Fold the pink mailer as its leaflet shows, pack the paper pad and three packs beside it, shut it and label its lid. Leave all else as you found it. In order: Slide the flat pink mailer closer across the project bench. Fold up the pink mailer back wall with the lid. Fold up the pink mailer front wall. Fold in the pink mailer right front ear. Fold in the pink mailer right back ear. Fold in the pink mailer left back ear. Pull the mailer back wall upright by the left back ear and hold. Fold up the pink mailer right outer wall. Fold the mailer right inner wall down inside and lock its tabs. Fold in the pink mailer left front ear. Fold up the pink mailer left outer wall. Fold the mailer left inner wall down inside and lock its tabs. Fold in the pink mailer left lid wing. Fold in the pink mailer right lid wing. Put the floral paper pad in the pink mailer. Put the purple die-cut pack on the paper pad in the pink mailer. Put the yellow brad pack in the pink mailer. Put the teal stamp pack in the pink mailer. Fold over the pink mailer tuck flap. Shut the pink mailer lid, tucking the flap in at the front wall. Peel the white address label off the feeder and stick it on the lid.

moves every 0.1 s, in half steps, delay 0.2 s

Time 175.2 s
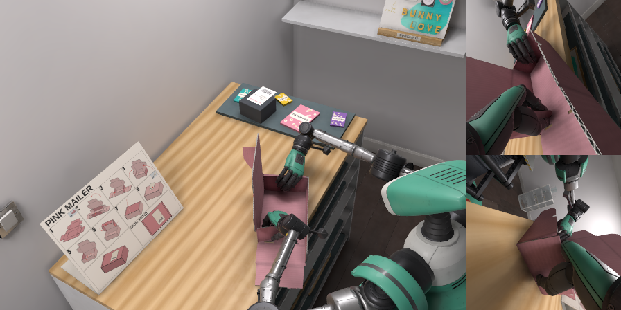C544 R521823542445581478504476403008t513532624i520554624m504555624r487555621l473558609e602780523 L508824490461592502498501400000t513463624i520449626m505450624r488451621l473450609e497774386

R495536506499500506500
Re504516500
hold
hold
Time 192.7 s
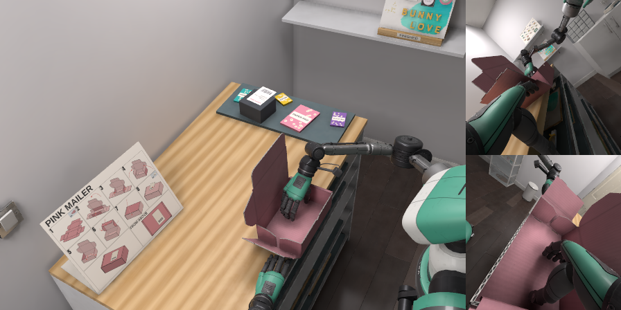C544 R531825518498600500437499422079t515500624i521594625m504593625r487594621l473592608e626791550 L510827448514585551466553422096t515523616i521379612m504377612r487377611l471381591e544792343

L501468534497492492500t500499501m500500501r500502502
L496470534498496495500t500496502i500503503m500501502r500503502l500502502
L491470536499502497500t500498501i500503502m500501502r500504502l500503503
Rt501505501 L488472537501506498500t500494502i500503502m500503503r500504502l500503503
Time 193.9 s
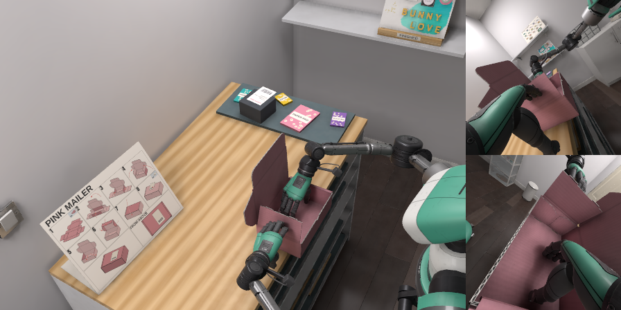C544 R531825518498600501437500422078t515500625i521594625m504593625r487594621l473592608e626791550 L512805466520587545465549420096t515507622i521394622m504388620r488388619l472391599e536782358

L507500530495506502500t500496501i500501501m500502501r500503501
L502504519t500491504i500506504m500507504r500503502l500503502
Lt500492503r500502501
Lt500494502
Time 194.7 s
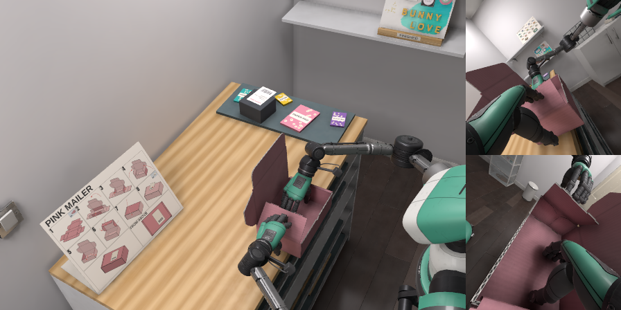C544 R531825518498600501437499422079t515500624i521594625m504594625r487594621l473592608e626791550 L514803471520588542461547421094t515506625i521399626m504395625r488395622l472396603e535781363

Lm499498500
L496506507t500497501i500503501m499502500r500503500l500503501
L498508513498504499500t500496501i500505501m500504500r500505500e496492512
Rt501505501 L498512521497508501500m500504500r500505500
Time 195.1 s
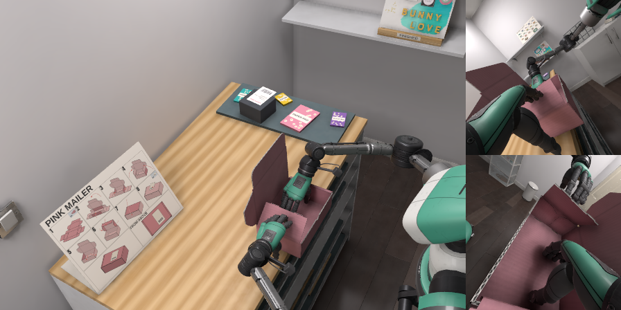C544 R531825518498600501437499422079t515500624i521594625m504594625r487594621l473592608e626791550 L514804471520588542461547421096t515511623i521395625m504395626r488394622l472398604e535781363

L497514523495510502500t500497501i500501500m501500500
L499514524495508502500t500491502i500504501m500502500r500506500l499500500
Rm499503502 L500514522496506500500t500477502i499511502m500505500
L499514520497504501500t501462500i499519503m500509501
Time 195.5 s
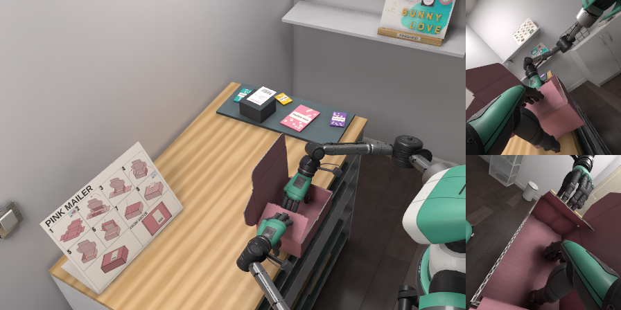C544 R531825518498600501437499422079t515500625i521594625m504594625r487594621l473592608e626791550 L515805475522589540456545422091t515505625i521400626m505399625r488400622l473404606e534780369

L498514517497502501500t502459495i499522501m500511501r500502500l500499500
L497514514t502470493i500520499m500510500r500503500l500501500
L495514513t499524499i501498496m500505499r500508500l500505502
L496514516t498529500i501496496m500507499r500512500l500509502
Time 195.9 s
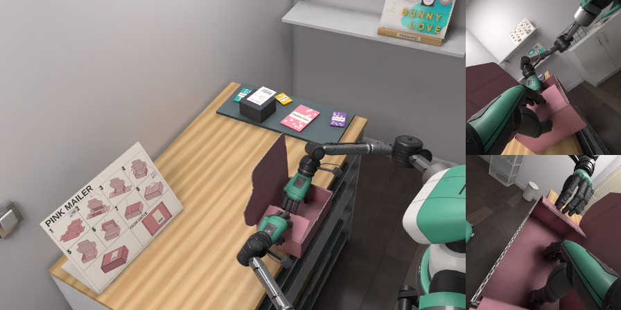C544 R531825518498600501437499422078t515500625i521594625m504594625r487594621l473592608e626791550 L516807477523590538454544423033t517464623i520421628m504411626r488405622l473405607e534781372

L496516516497500501500t498527500l499506502
Rt501505500 L495514513t500506499l499503500
L495512513496500503500t500499500i500500501l500502500
L495514513t500496501i500501502m499502501
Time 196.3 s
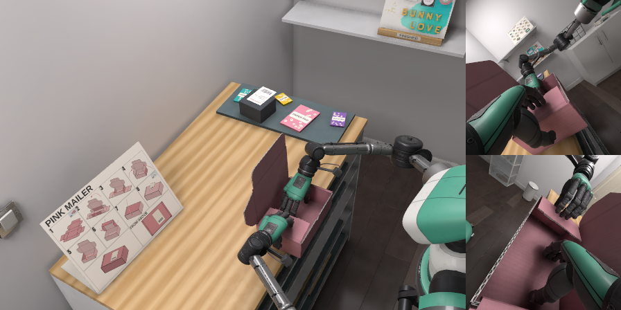C544 R531825518498600501437500422078t515500624i521594625m504594625r487594621l473592608e626791550 L516809480522590537454543423061t515492624i521417624m505417625r488416622l472413609e534781374

Rm500503503 L495514515495500502500
L495514513495500502500
Rt501505501 L495512513495500502500
L496516512496500504500t500498500i500502500r500503500l500503500
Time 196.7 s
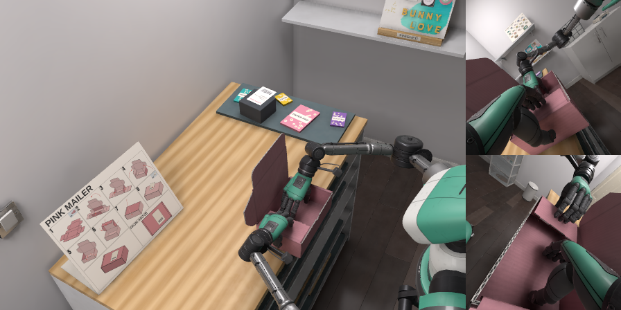C544 R531825518498600500437499422079t515500624i521594625m504594625r487594621l473592608e626791550 L516811482520592535453540422056t515489625i521418626m504418626r488417622l472415609e533781377

L498520508495498513500t500497500m500502500r500507500l500507500
L498522504496498521500t500493499i500503499
Rm499503502 L499522502495498527500t500493499i500504499m500503499r500504500l500504500e499484479
L498526499495498531500t500494499i500504499m500504499r500503500l500503500e498478477
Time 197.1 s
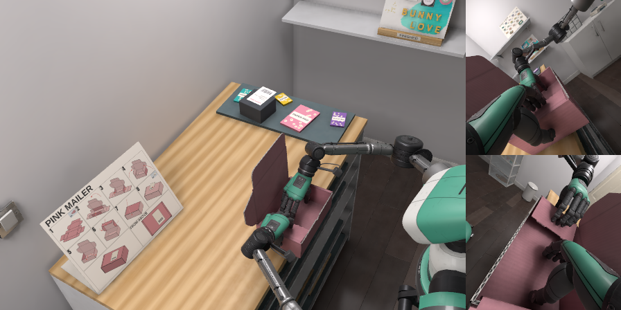C544 R531825518498600500437499422079t515500624i521594625m504594626r487594621l473593608e626791550 L516814483512594533450534420051t515485624i521419625m504419626r488423622l473421609e533780376

L497524501494496530500i500505500m500504500r500503500l500503500
L495520502493496528500t500496500m500503500r500503500l500503500
L495516502492496525500i500505500m500503500r500503500l500503500
L495514502491494522500t500497500i500505500r500503500l500503500
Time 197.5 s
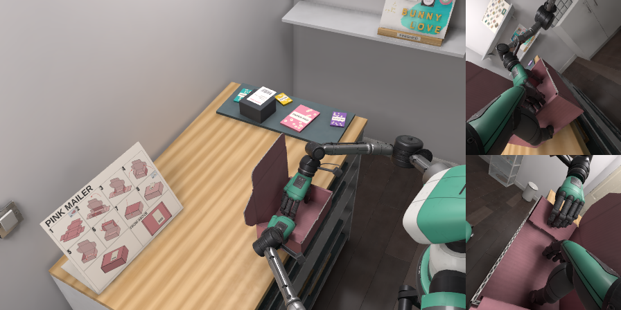C544 R531825518498600500437499422078t515500624i521594625m504594626r487594621l473593608e626791550 L516817482487595528446517418041t515480624i521423625m504424625r488427622l473425609e533775372

L493512501491494518500t500496500m500503500r500503500l500503500
Rm499503501 L493510501490494515500t500496500i500504500r500503500
L492510503491496513500t500496500i500504500m500503500l500502500
L492510503491496513500i500505500m500503500r500502500l500503500
